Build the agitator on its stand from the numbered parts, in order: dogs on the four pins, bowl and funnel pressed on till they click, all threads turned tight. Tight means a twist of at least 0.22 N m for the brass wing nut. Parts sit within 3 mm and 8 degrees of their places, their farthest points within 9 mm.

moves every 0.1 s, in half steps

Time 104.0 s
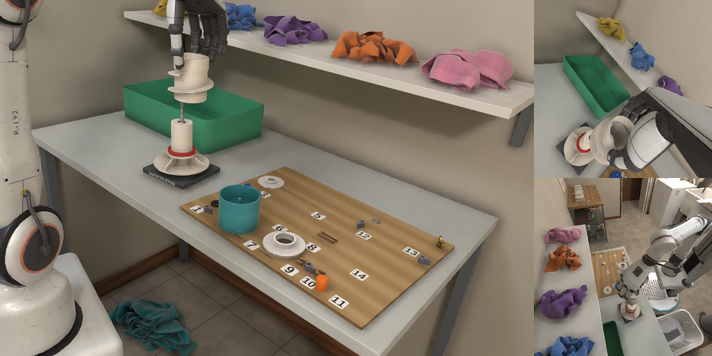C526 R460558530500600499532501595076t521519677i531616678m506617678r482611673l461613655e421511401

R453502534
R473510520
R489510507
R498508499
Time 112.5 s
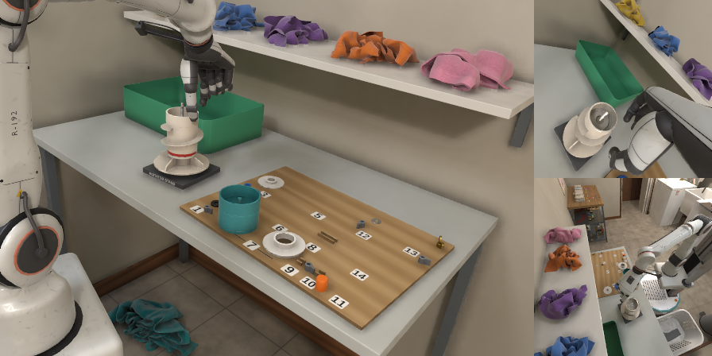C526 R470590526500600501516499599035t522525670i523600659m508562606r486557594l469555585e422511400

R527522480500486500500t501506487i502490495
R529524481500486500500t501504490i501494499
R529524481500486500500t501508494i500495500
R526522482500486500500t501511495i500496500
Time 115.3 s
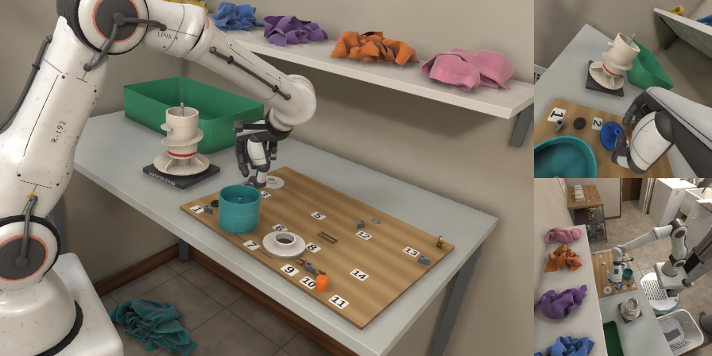C526 R504626505499600503458497591010t524544654i525590656m509562605r486557594l470555585e450520416

hold
hold
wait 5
R496498499
hold
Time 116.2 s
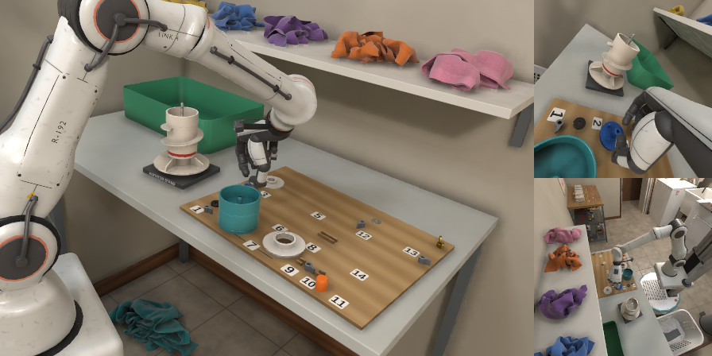C526 R504626505498600503458497591010t524544654i525590656m509562605r486557594l470555585e450520416

hold
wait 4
R496504500
R493510502
R493514502
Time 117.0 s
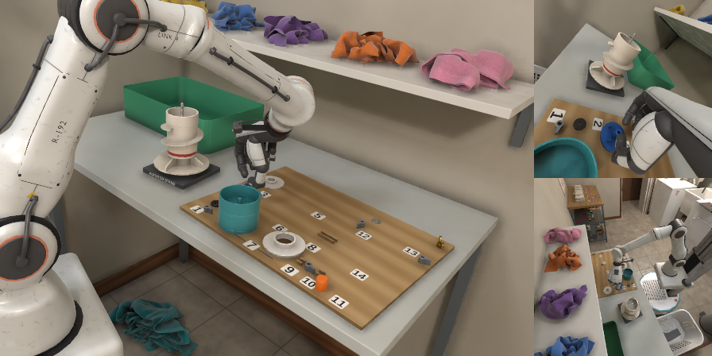C526 R503628505499600503458497591010t524544654i525590656m509562605r486557594l470555585e450521417

R496514499
R497512497
R499508497
R501502498500500500500
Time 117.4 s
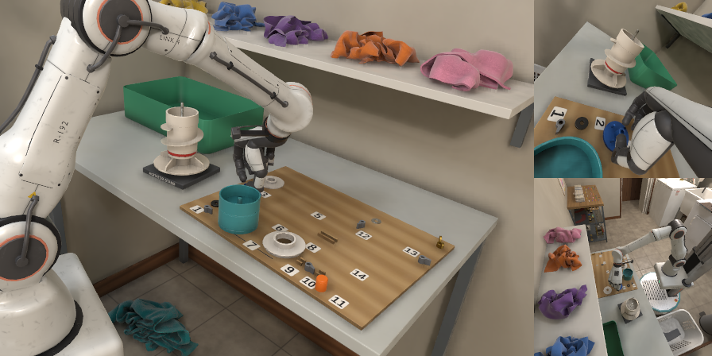C526 R503631505498600503458497591010t524544654i525590656m509562605r486557594l470555585e451521417

hold
hold
hold
Rt500504500i500495500
hold
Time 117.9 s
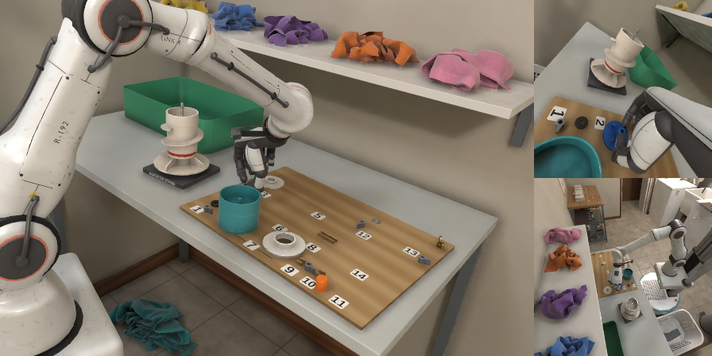C526 R503631505498600503458497591007t524546654i525587657m509562605r486557594l470555585e451521417

Rt500504500i500495500
Rt500503500i501495500
Ri501495500
Rt500502500i501495500
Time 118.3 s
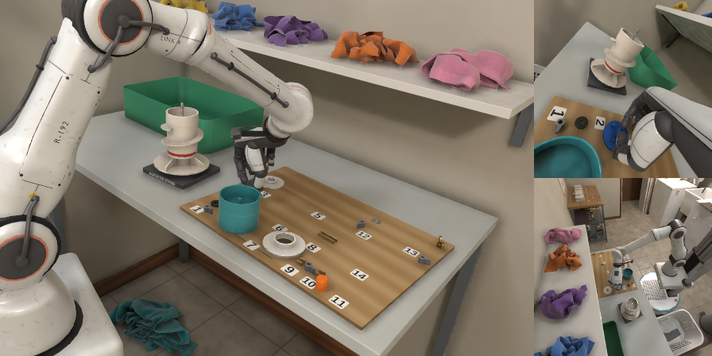C526 R503631505498600503458497591002t524549655i526582657m509562605r486557594l470555585e451521417

Rt500499500i500499499
Rt501501499i500498498m500500499r500500499l500500499
Rt501504498i500496497m500500496r500500496l500500497
Rt501505498i501495498m500500495l501500496
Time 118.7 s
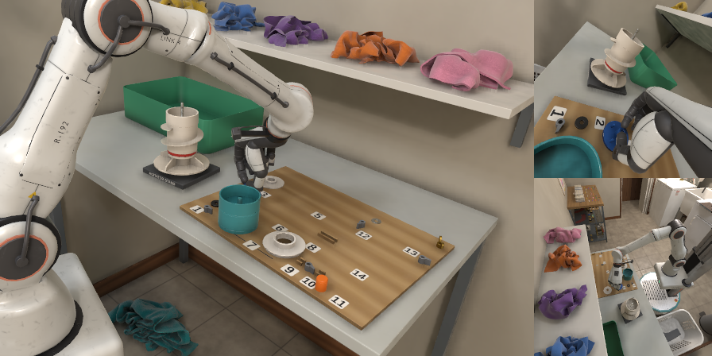C526 R503631505498600503458497591002t525549654i526582656m509562603r486557591l470556582e451521417

Rm500500495r500500496l501501496
Rt500506498i501494498m500500495r500500496l501501496
Rm500500496r500501496
Rt500507497m500500496r500501496l501501497
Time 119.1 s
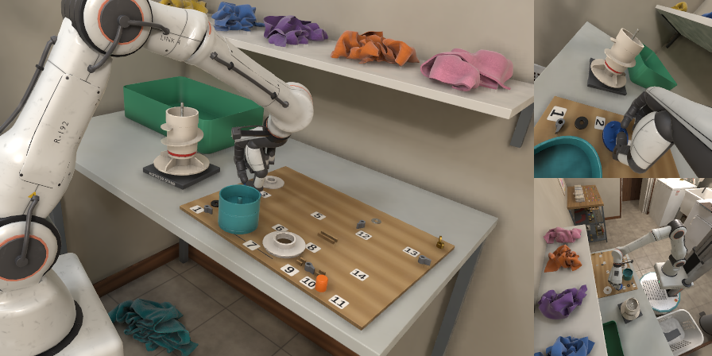C526 R503631505498600503458497591002t524549655i526581657m509562596r486558586l470557578e451521417

Rm500500496r500501496l500501497
R499496497t501507497m500500496r500501496l500501497
R499492497m500500496r500501496l500501497
R498486499
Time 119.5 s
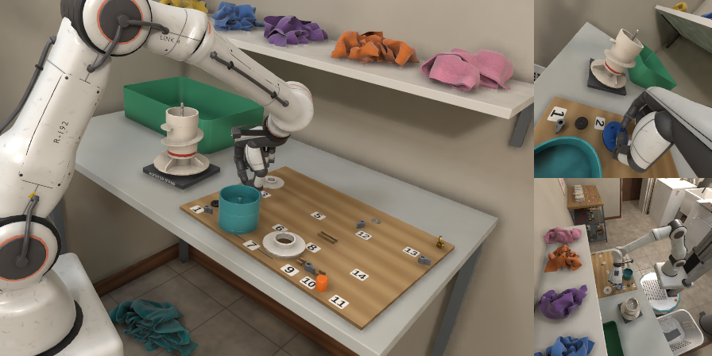C526 R503630505498600503458497591002t524549655i526582657m509562592r486558582l470558574e451521417

R498476499i501494497m500502498r499502498l500501498
R496456499
R496434500
R490416503500504500500
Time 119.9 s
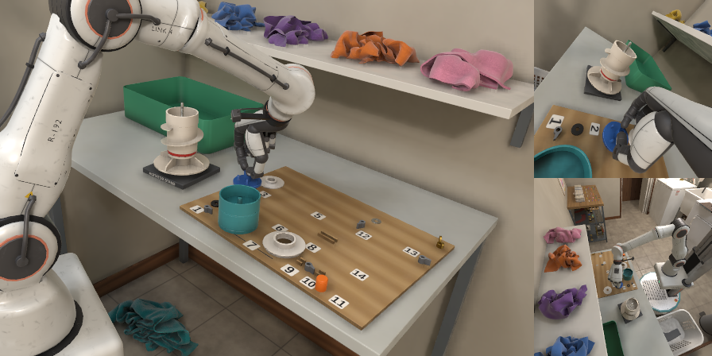C526 R502619506499600503458497591003t524549655i526582657m509564590r486560580l469559572e448519415

R484402509499512502500
R474396514499520502500
R465400519500524500500
R453408527500526500500
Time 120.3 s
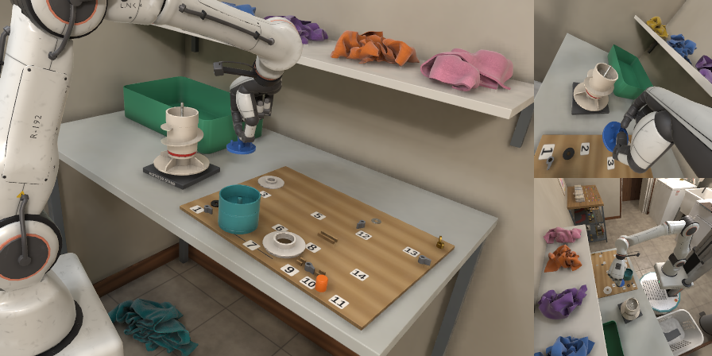C526 R496598510499600503473497596003t524549655i526582657m509564590r486560580l469559572e438515409

R442416536500528500500
R431428542500528500500
R424442544501528498500
R418452548501528498500
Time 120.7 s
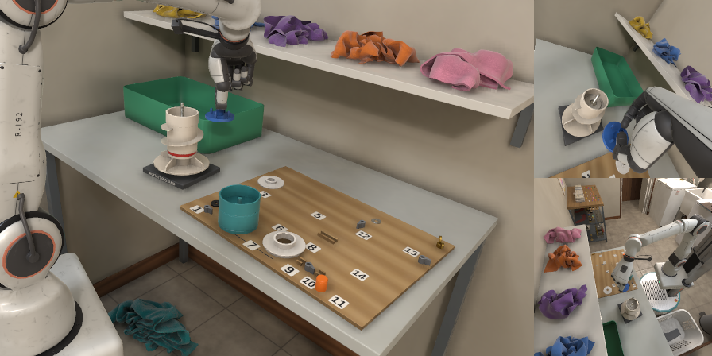C526 R481583520500600502495498600003t524549655i526582657m509564590r486560580l469559572e427512403

R415458551502528501500
R416464552502526501500
R417472550502522501500
R429486542502516501500
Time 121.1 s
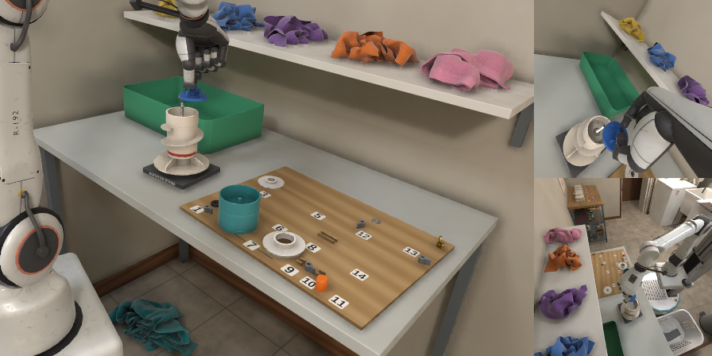C526 R463577531500600502513498599003t525549655i526582657m509564590r486560580l469559572e422511401

R448504530
R472514517
R490516505
R498510499
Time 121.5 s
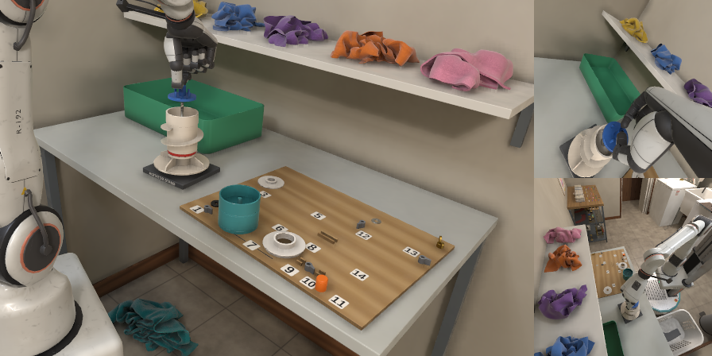C526 R457580535501600502515498599003t524549655i526582657m509564590r486560580l469559572e422511403

hold
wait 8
R501498496
hold
hold
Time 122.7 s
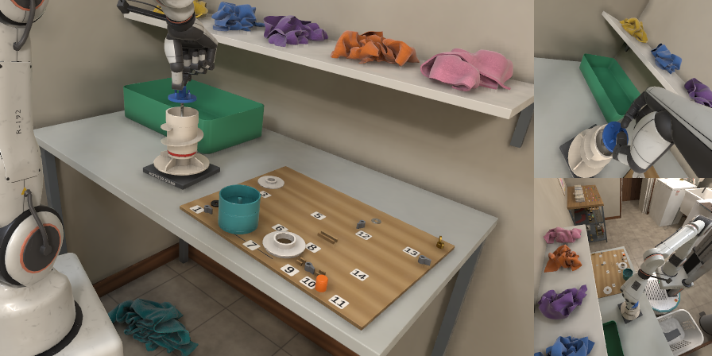C526 R457580535500600502514498599003t524549655i526582657m509564590r486560580l469559572e422511403

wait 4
R501504498
R501514498
R499520497502500501500
R499522497
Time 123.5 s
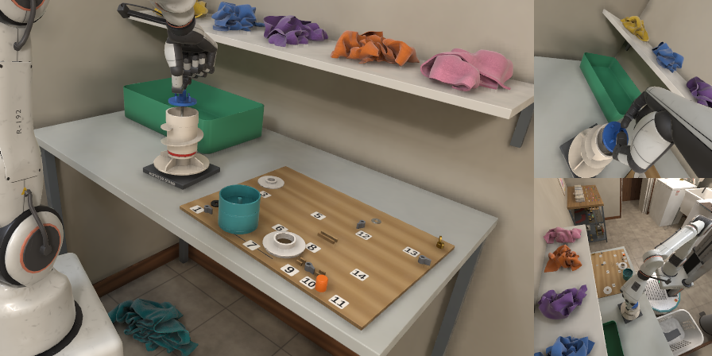C526 R457583535500600503514497599003t525549655i526582657m509564590r486560580l469559572e422511403

R501524498503500499500
R501524498503500499500
R500524496504500501500
R501520496
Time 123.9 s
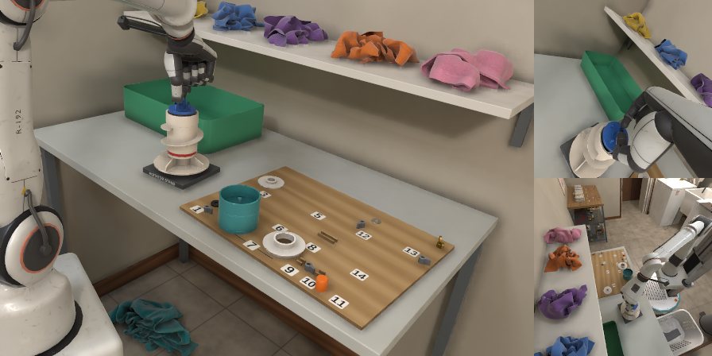C526 R457588535500600504514496599003t525549655i526582657m509564590r486560580l469559572e422511402

R501524496502498501500
R501528498503498499500
R501524498
R499512497
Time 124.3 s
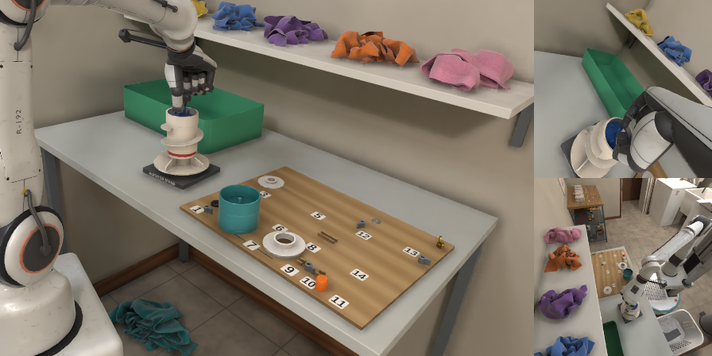C526 R457594535500600506513494599003t525549655i526581657m509564590r486560580l469559572e422511403

R500504496
hold
R501498498
hold
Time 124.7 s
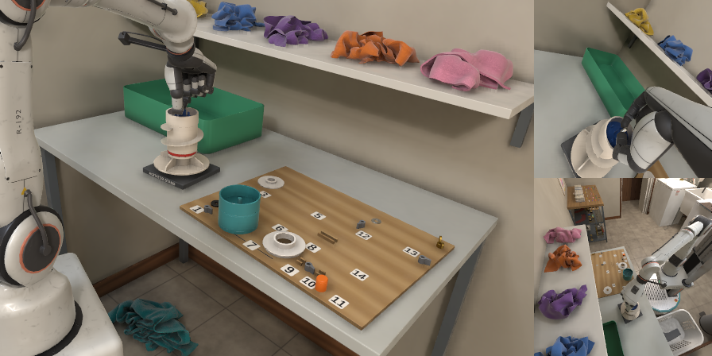C526 R457595535500600506514494599002t525549655i526582657m509564590r486560580l469559572e422511403

hold
hold
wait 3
Rt500503499i500497499
Rt499500500i500499500
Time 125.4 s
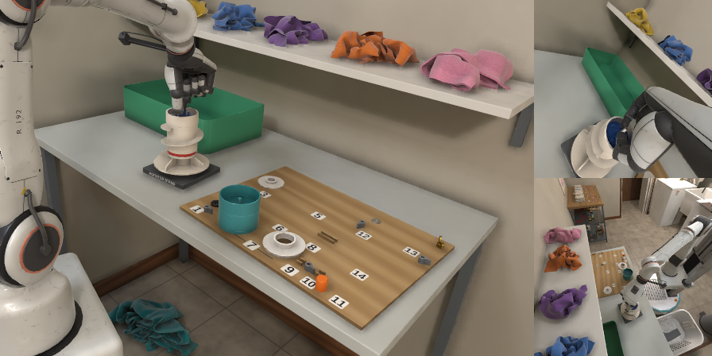C526 R457595535500600506514494599003t525549655i526582657m509564590r486560580l469559572e422511403

Rt500499500i500501500
Rt500498500i500502500
Rt501497500i500503500
Rt500499500i499504500m500498507r500499502l501498505
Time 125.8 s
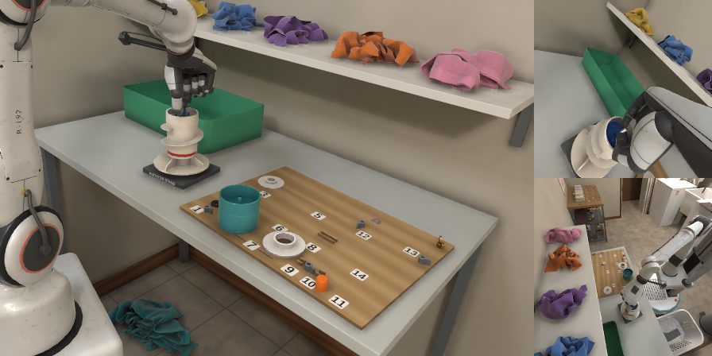C526 R457595535500600506514494599005t524547655i526583658m509564590r486560580l469559572e422511403

Ri500503499m500498510r500498509l500498504
Rm500498510r500499507l501498508
Rm500500503r500499504
Rm500500503r500500503l500500504
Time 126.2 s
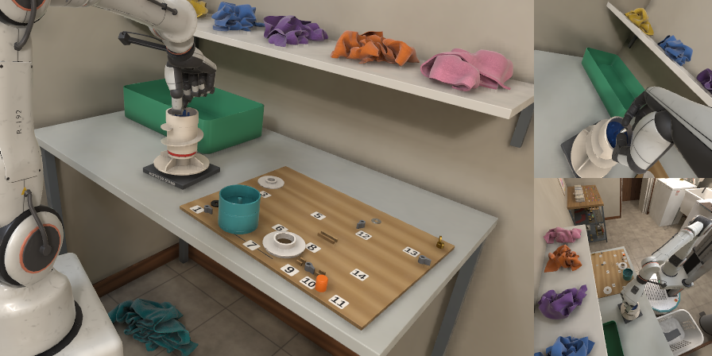C526 R457595535500600506514494599006t524547655i526587657m509561600r486558588l469556581e422511403

Rm500500503r500500503l500500502
Rm500500503r500500503l500500502
Rm500500503r500500503l501500502
R501492496t500499500i499501500m500501503
R503480497r500499502l501499501
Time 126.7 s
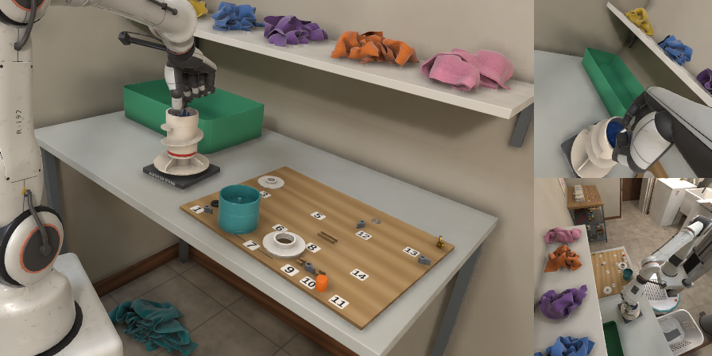C526 R457595535500600506514494599006t524547655i525587657m509561605r486558592l469556584e422511403

R519474488
R546478474500498500500
R570492460500496500500
R588508454499492497500
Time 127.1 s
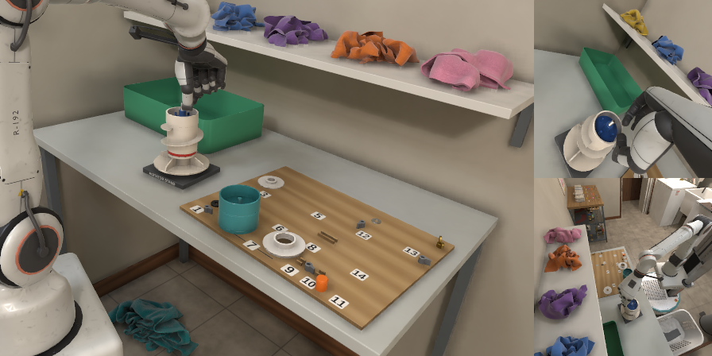C526 R466591530500600506512494599008t524546655i525588657m509562606r486557593l470555584e423511401

R595520452498486495500
R595526452498484493500
R594528450498484493500
R594530450498484493500
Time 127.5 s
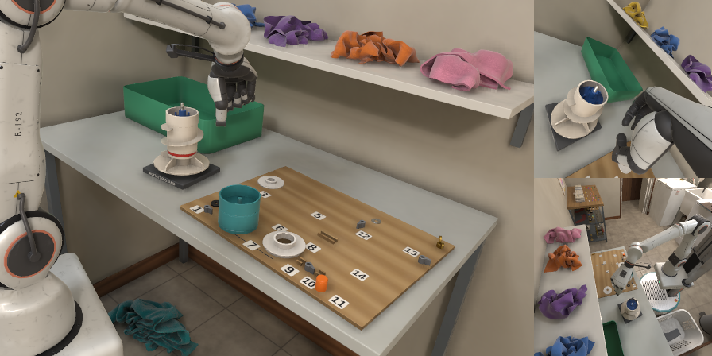C526 R487596520503600505500495600008t524546655i525588657m509562606r486557593l470555584e428512404

R593530451498484493500
R594532450498484493500
R591532451498484493500
R591532451499484491500
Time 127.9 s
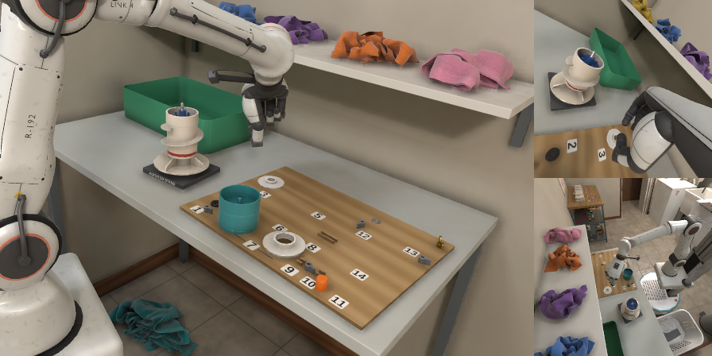C526 R508603510507600506487495599008t524546655i525588657m509562606r486557593l470555584e437514408

R591532451499484491500
R592532449498482493500
R592532449498482493500
R591530451501484492500
